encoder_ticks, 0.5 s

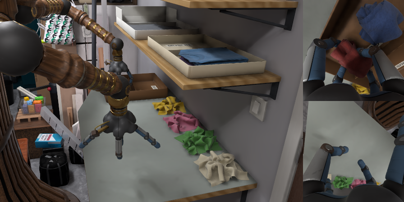R joints 75 97 -120 129 81 -53 -28, 478 -340 927, 3 17 -98, 17 97 18, 50, tips 0 -35 179, 146 0 158, 0 35 179, -146 0 158. L joints 74 90 -121 105 80 -58 -59, 572 495 864, 4 0 -100, 6 100 0, 27, tips 0 23 179, 58 0 179, 0 -24 180, -58 0 179. Torso joints 400. Camera 379 -1275 1552, 21 89 -41, 98 -22 3
2902,3148,677,3512,2965,1443,1735,50,0,-35,179,146,0,158,0,35,179,-146,0,158,2886,3074,674,3246,2957,1382,1382,27,0,23,179,58,0,179,0,-24,180,-58,0,179,400

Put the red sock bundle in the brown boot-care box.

2902,3148,677,3512,2965,1443,1734,50,0,-35,179,146,0,158,0,35,180,-145,0,158,2868,3053,661,3227,2954,1373,1385,25,0,22,179,57,0,179,0,-23,179,-57,0,179,400
